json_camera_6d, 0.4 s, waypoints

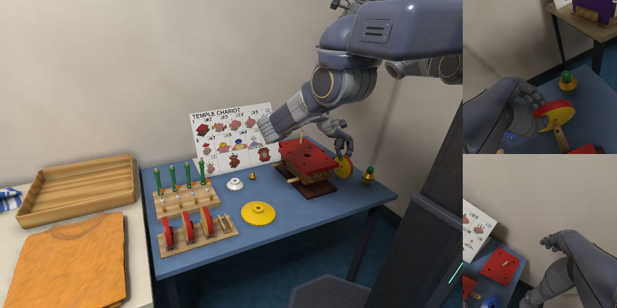R 404 -417 1021, 2 87 49, -35 -46 82, 96, tips 15 -12 123, 21 106 124, 4 106 125, -13 107 122, -28 104 102. L 485 14 1078, 11 96 27, -93 19 -31, 11, tips 15 -35 124, 23 -60 125, 6 -60 125, -10 -43 56, -22 -42 51. Base. Camera 625, -2 -87 -49
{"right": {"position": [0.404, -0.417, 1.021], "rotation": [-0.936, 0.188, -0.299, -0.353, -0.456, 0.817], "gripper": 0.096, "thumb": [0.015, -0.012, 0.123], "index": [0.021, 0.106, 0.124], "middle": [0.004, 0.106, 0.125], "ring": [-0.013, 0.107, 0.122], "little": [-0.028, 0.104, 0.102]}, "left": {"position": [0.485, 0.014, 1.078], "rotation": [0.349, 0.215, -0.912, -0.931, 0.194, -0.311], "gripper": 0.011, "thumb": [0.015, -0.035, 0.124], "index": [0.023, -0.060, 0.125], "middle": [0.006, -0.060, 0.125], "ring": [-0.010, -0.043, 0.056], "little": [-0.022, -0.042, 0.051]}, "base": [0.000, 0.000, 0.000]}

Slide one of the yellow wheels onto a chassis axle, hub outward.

{"right": {"position": [0.404, -0.417, 1.021], "rotation": [-0.936, 0.188, -0.299, -0.353, -0.456, 0.817], "gripper": 0.096, "thumb": [0.015, -0.012, 0.123], "index": [0.021, 0.106, 0.124], "middle": [0.004, 0.106, 0.125], "ring": [-0.013, 0.107, 0.122], "little": [-0.028, 0.104, 0.102]}, "left": {"position": [0.477, 0.016, 1.075], "rotation": [0.327, 0.222, -0.919, -0.936, 0.211, -0.283], "gripper": 0.000, "thumb": [0.018, -0.055, 0.116], "index": [0.022, -0.049, 0.121], "middle": [0.006, -0.050, 0.120], "ring": [-0.011, -0.043, 0.056], "little": [-0.022, -0.042, 0.051]}, "base": [0.000, 0.000, 0.000]}
